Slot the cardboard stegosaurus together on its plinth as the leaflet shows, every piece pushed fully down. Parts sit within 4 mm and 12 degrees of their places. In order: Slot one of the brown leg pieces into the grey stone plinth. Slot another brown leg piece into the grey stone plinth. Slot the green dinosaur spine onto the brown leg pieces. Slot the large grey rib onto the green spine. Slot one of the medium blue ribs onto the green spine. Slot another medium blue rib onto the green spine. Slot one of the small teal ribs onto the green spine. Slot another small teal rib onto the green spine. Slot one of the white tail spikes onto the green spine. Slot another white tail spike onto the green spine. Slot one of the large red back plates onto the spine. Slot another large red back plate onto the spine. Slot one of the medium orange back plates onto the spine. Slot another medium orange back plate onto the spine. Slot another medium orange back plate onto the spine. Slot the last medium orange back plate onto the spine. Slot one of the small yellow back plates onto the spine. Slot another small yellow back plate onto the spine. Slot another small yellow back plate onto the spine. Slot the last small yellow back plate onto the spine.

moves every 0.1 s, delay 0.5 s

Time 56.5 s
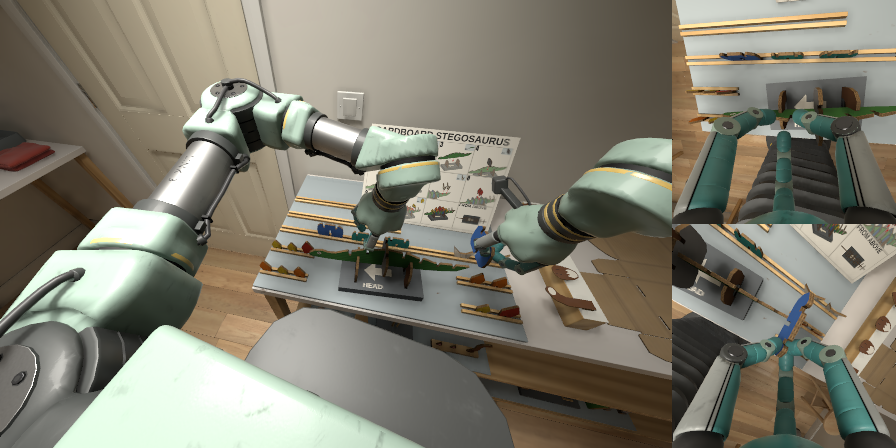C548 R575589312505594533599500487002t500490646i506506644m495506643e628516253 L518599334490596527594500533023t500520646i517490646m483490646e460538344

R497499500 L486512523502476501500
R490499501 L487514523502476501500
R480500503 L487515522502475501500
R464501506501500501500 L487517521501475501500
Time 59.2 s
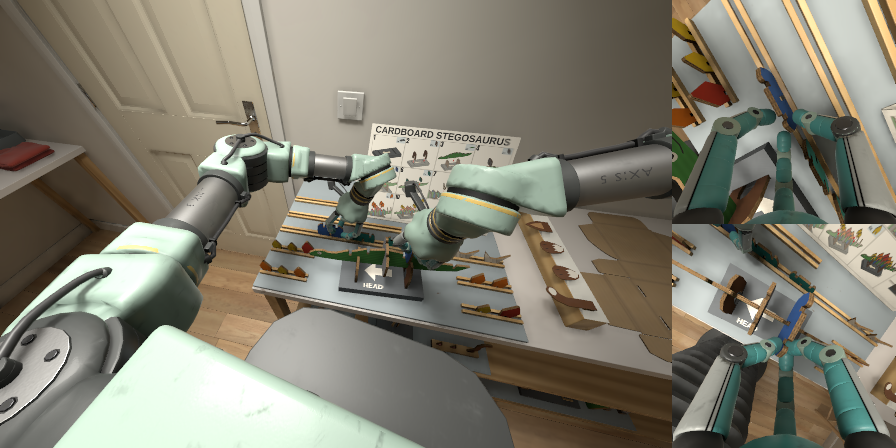C548 R541597319501593536599504487002t500490646i506506644m495506643e605518283 L502630361467594507521500598023t500520646i517490646m483490646e454560344

R500506499 Lt500496500i496503500m504502500
R500507498 Lt500496500i496502500m504502500
R500510498 Lt500499500i499500500m501501500
R500512498 Lt500491495i487507492m512508492
R499514499 Lt500481489i476514482m523514482
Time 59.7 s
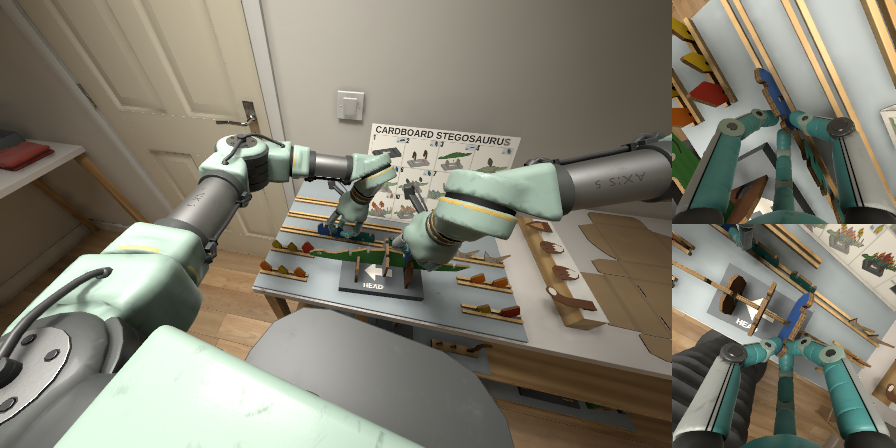C548 R541598320501593537599504487002t500490646i506506644m495506643e605519283 L503630362467594507520500598015t500516646i513493647m487492646e455561344

R499514499 Lt500477485i473517476m527516477
R499514499 Lt500477485i477516479m523515480
R500514499 Lt500476484i476517478m525516477
R500514498 Lt500476484i473517475m526517476
